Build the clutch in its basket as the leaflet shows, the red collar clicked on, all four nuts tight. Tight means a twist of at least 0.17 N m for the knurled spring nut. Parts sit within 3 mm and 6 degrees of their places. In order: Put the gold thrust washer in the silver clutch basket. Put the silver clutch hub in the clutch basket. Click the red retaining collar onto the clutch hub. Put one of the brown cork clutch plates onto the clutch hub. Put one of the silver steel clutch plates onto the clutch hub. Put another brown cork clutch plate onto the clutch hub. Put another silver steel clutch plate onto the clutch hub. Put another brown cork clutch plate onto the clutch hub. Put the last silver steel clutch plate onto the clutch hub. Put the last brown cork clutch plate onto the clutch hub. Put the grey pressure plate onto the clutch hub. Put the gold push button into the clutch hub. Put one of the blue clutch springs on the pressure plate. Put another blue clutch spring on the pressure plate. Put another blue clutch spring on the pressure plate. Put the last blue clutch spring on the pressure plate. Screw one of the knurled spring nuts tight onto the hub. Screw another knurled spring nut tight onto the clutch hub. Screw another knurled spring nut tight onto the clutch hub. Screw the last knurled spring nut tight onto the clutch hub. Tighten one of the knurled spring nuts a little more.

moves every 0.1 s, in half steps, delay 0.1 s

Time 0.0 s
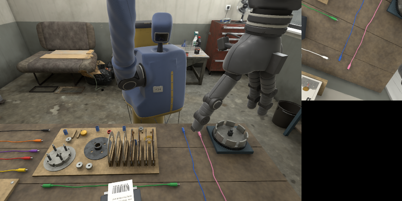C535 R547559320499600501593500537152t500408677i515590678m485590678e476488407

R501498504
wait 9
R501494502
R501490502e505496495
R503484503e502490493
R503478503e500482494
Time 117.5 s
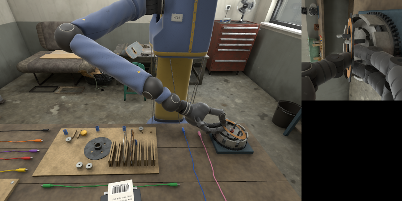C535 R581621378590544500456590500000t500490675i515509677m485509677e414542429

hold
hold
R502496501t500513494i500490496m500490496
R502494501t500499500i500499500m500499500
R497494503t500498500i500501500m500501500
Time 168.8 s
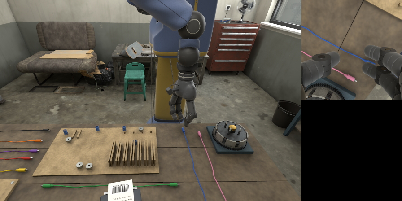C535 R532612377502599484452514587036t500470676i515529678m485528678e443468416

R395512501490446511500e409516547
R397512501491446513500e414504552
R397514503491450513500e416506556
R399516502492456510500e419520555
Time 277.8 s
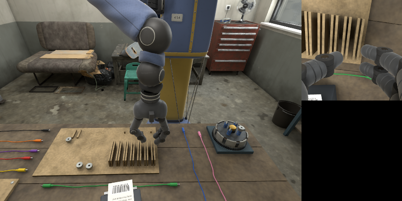C535 R498614350501600500599499514026t500475676i515523678m485524678e428478420

R402510481501458502500e450534524
R400512483501460502500e456532522
R400514481499462502500e458536522
R400514481498464501500e466524519
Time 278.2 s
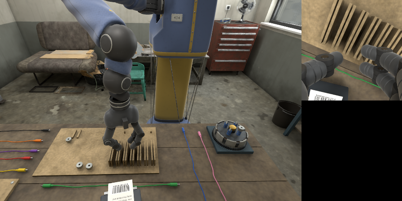C535 R476617346500600500589499545026t500475676i515523678m485524678e417484426

R402516481498466501500e468528519
R406516482499470502500e471538516
R417520485499476502500
R432520487499480502500
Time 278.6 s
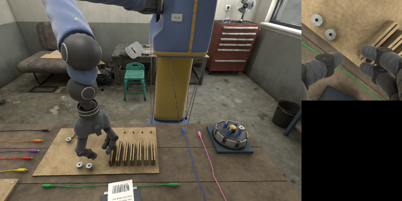C535 R453622341501600500575500566026t500475676i515523678m485524678e408490431

R457522493
R481520499501496502500
R496510501
R502500501498500501500
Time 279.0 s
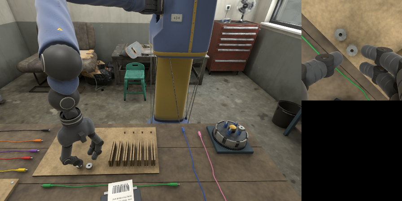C535 R442627338500600501568500573026t500475676i515523678m485524678e407494431

hold
hold
R502496501
hold
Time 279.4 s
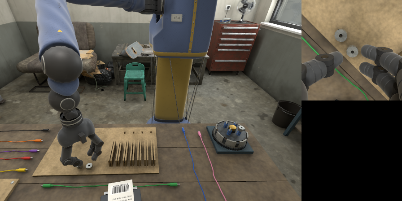C535 R442628338500600500568500573026t500475676i515523678m485524678e406494432

hold
R504496501
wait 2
R501496502
hold
R501504502
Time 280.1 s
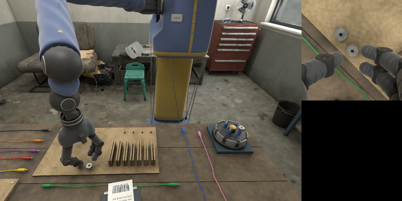C535 R443628338500600500568500573026t500475676i515523678m485524678e407494431

R502520499
R502530499
R501530502
R501524502e504532493
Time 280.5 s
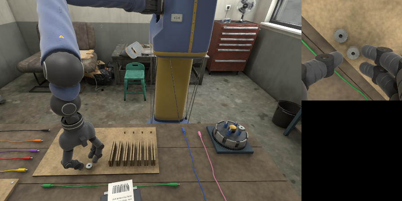C535 R442632338500600500568500573026t500475676i515523678m485524678e407497430

R502518501500500500500e501536496
R501514504e503530495
Re505518495
hold
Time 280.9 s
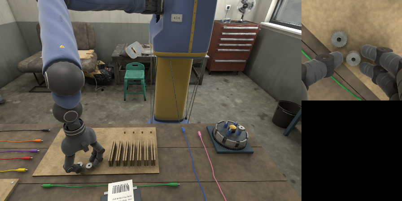C535 R442637338500600500568500573026t500475676i515523678m485524678e407502430

hold
hold
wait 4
Rt500505500i500496500m500495500
R503498503
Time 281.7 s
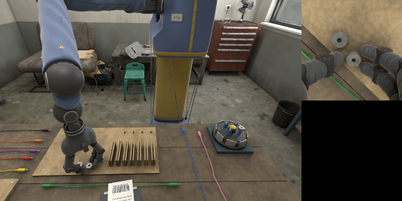C535 R442637338500600500568500573026t500475676i515523678m485524678e407502430

Rt500505500i500495500m500495500
Rt500505500i500495500m500495500
Rt500502500i500495500m500495500
Rt500499500i500495500m500500499
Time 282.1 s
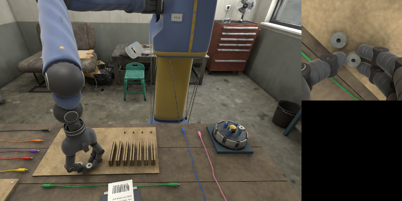C535 R442638338500600500568500573015t500480677i515518678m485519679e407502430

Ri500495500m500500499
R502494501t500503499i500500499m500497499
R502484501t500507498i500499499m500495499
R505470503500498500500m500495499
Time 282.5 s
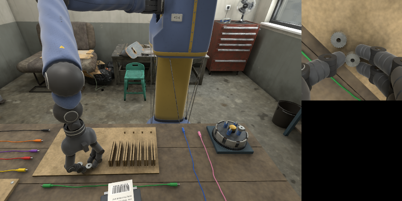C535 R442637338500600500568500573015t500479677i515515678m485518678e407502430

R521456509500490500500t500506498i500497499m500495499
R539446514500480500500m500494498
R563442520500464500500m500493498
R583444525501452502500t500506498i500497499
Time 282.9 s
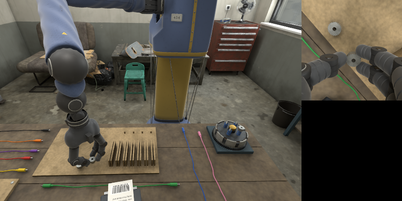C535 R448628340500600500559500581013t500481676i515515678m485518678e406497431

R597448528501444502500e527462485
R599456529502438499500t500507498i500496499m500492498e532464481
R598462532502432499500t500508497m500492497e536462480
R599464531502430499500e538464479
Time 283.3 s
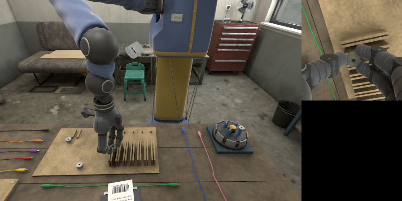C535 R469618346500600500518500598013t500481676i515515678m485518679e411488429

R602468533500428500500m500491497e543468476
R604470532500424500500e547468475
R602472533502420499500e553468473
R601472531502420499500e555468475
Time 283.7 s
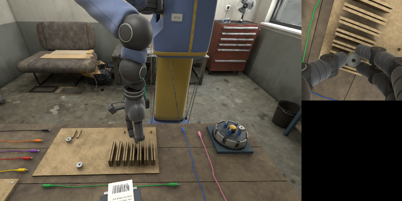C535 R491611353500600500461500592012t500482676i515515678m485518679e420479425

R601474531500420500500e559472474
R604476532500418500500e564468475
R606478534500416500500e568466476
R606478534500416500500e570468477
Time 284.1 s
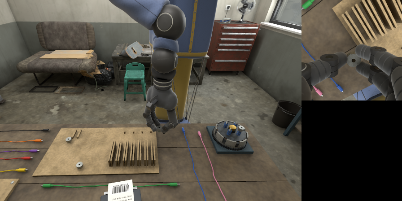C535 R513607360499600500414500551012t500482676i515515678m485518679e434470419

R604482534502416499500e572474477
R604482532502418499500e577472479
R606484532500420500500
R604486534500422500500
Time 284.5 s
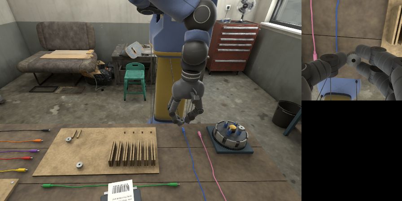C535 R536603367500600500401500489012t500482676i515514678m485518679e451462415

R604488534500424500500
R606490534499426498500
R606494534500430500500
R604498534500434500500e595486491
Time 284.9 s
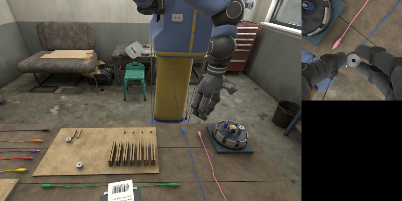C535 R559601375500600500423500436012t500482676i515514678m485518679e471456411

R604502532500440500500e595490493
R601508531499446498500e592498494
R586520529500454500500e578512491
R566530524500464500500e563524489
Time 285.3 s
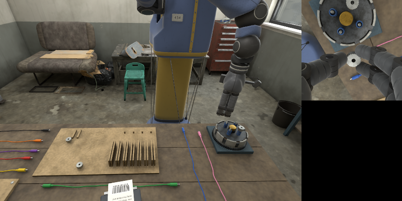C535 R581603382499600500459500409012t500482676i515514678m485518679e493453410

R539532512499480498500e539526490
R514530505
R503518503
Rt500506498m500490496
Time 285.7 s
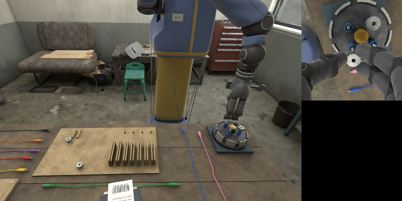C535 R588610384500600500471500404012t500482676i515514678m485518679e503458409

R501496502500500500500
hold
R502500501
R505506503497500503500
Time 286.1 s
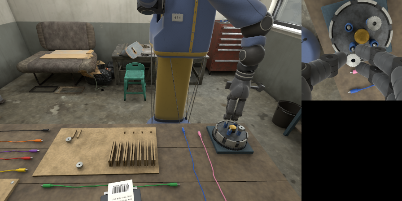C535 R588610384500600500471500404012t500481677i515514678m485517678e503458408

R507514502495500503500
R507514502495500503500
R505512503497500503500
R503510503
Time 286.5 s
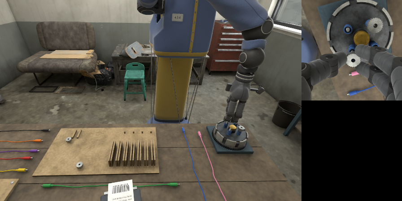C535 R589613384498600497471496404012t500481677i515514678m485517678e506459408

R503510503
R502508501
R502508501
hold
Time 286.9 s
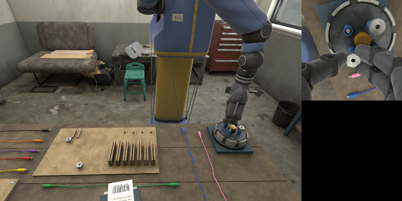C535 R589616384497600497471496404012t500481677i515514678m485517678e507461408

hold
R502500501500524500500
R502500501500552500500
R502500499500578500500
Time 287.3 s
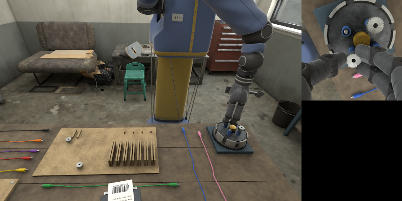C535 R589616384497600497460496409012t500481676i515514678m485518678e507462407

R502500499500596500500
R502500499500602500500
R500500500500604500500e477548485
R499500498500602500500
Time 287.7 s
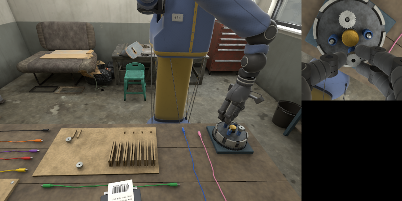C535 R590616383496600500410496458012t500481676i515514678m485517678e503471404

R498500501500602500500
R498500501500602500500
R498500499500604500500e475546490
R496500501500600500500
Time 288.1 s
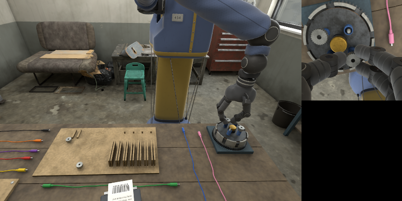C535 R589616383497600503406496534012t500481677i515513677m485517678e496481401

R496500501500598500500i500499500
R496500501500598500500
R497500503502596501500e480542495
R497500503502596501500
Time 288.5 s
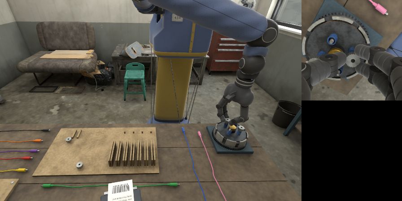C535 R589616383500600504454496589012t500481677i515513678m485517678e490490400

R497500503500598500500
R497500503500596500500e477538498
R495500505500596500500
R497500505500594500500
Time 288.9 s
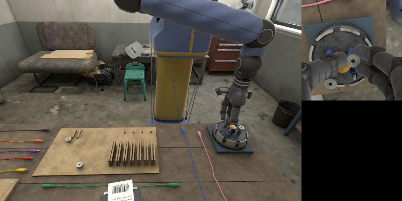C535 R588616383503600504527496596012t500481677i515514678m485518678e484498399

R497500505500592500500
R497500505501592502500e492528500
R500500506501594502500
R500500506500592500500
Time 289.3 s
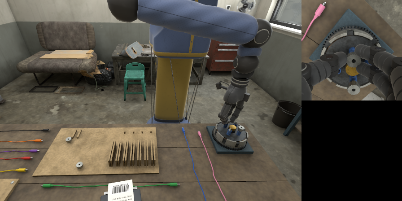C535 R588617383504600501584496555012t500482676i515514678m485518678e481505399

R500500506500592500500
R500500506500592500500e499524498
R502500506500586500500
R503500503501582502500e512482497
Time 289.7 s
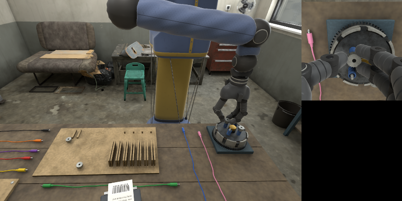C535 R588616384504600498599496488012t500482676i515515678m485519678e479511399

R503500503501582502500
R503500503500584500500i500497498m500488496
R503500503500584500500e510494497
R502500501500574500500e520446499
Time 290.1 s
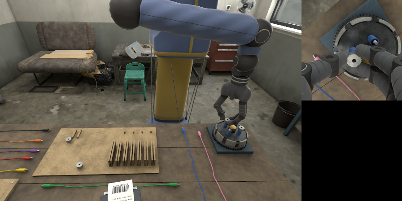C535 R589617384502600496572496431012t500482676i515515678m485518678e481511399

R502498501500560500500e527430501
R501498502500536500500e515454502
hold
hold
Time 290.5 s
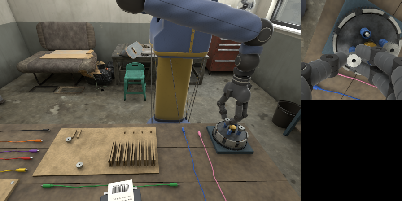C535 R589617384500600496542496409012t500482676i515514677m485518678e486499399

hold
R498500501504494501500t500503499i500499500m500495498e506492500
R496500499509486502500t500501500i500499500m500500501e511478501
R497498497507470502500t500498500i500501500m500502500e513464503
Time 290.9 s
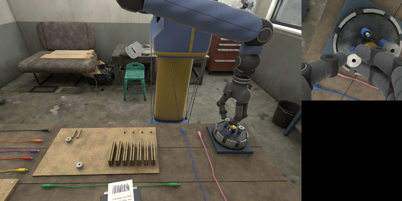C535 R589617384500600498544498410012t500482676i515515678m485518678e486498399

R498500499502454501500t500497500i500503500m500503500
R498500499500432500500t500497500m500503500e509472504
R498498499498412501500t500498500i500502500m500502500
R500496500498402501500
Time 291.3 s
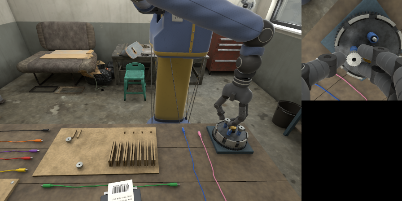C535 R588617383500600500577500436019t500478677i515519678m485521678e489491400

R504496499500402500500e520466505
R502498499501408502500i500499499
R502496499500414500500i500498499e509488502
R504498499500414500500
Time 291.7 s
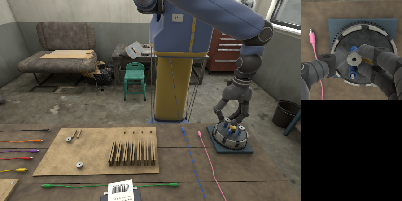C535 R588617383500600500600500503020t500478677i515519678m485521678e492483401

R504498499498408501500i500501500
R504496501498406501500e525466508
R506496500500404500500i500501500
R506496500500400500500e527464509
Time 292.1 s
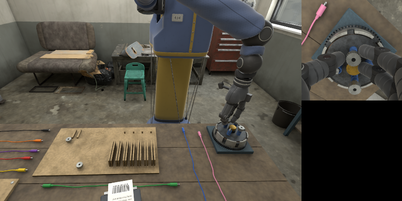C535 R588617383500600500574500567020t500478677i515520677m485521678e495477402

R505498503500400500500t500499500
R505498503498400501500e532462512
R505498503498398501500i500501500
R505496505500400500500
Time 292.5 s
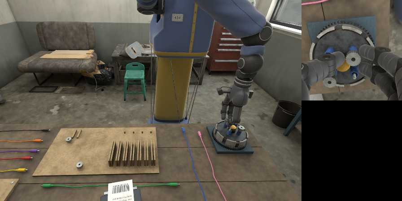C535 R589617383500600500506500600021t500477677i515521678m485521678e501468405

R505498505500400500500e533466514
R503498503500400500500
R503496505498400501500e538466517
R502498506498400501500
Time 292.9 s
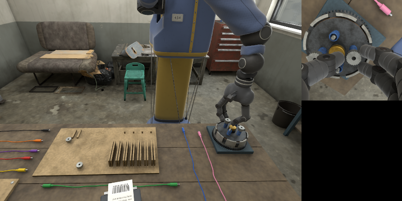C535 R589617383500600500435500576022t500477677i515522678m485521678e508459408

R503498505500398500500e543466520
R502498506500398500500
R502496506498396501500
R501496504498394501500i500499500e548470524
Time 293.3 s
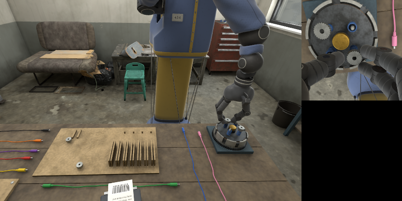C535 R589617384500600500400500507022t500477677i515522678m485521678e517451413

R499498504501396502500
R499498504500396500500
R499498502500400500500i500499500e546478525
R499498502500404500500
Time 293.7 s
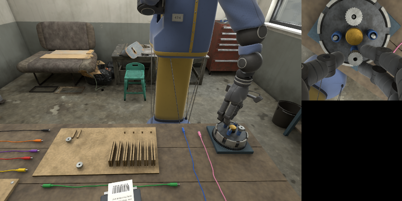C535 R589617384500600500426500433022t500477677i515522678m485521678e527443419

R499496502500412500500e512498505
R498498501500424500500e472518481
R498500501500444500500e460526473
R498498501500472500500
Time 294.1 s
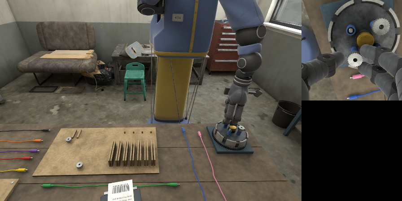C535 R588617384500600501479501402022t500477677i515522678m485521678e530441421

hold
hold
R503498503498500501500
hold
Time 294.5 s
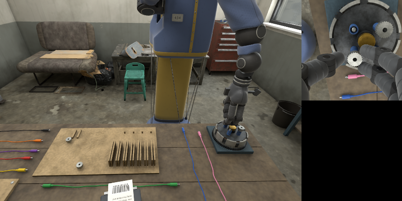C535 R588617384500600500487500401022t500477677i515522678m485521678e527442420

hold
hold
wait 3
R501500502500504500500t500505500i500495500m500495500e484516488
R498500501500510500500e472524479
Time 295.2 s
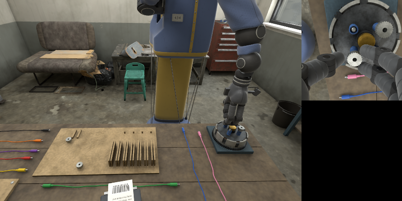C535 R588617384500600500487500401022t500477677i515522678m485521678e528442420

R498500501500520500500t500505500i500499500m500495500e462530475
R501498502500530500500t500505500i500501500m500495500e457538472
R501498502500550500500t500501500i500499500m500499500
R503498503500570500500t500503499i500495499m500498499
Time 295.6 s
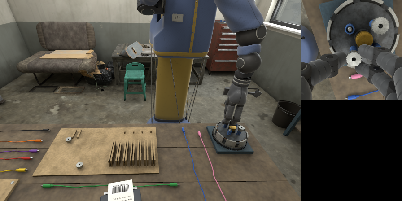C535 R588617384500600500472500404014t500482677i515520678m485516678e519448415

R505498503500588500500t500506497i500492498m500497498
R504500501500598500500t500508496i500492497m500495497
R504500499500600500500m500496498
R504498499500600500500m500497499
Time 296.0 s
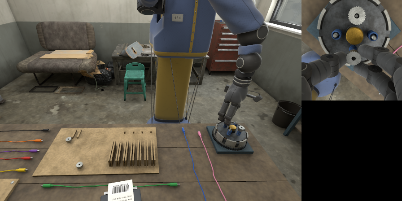C535 R588617384500600500421500439012t500482677i515519678m485514677e511455410

R504498499500600500500m500499500e472544481
R504498499500600500500
R501498498500600500500
R501498498500598500500e473544484
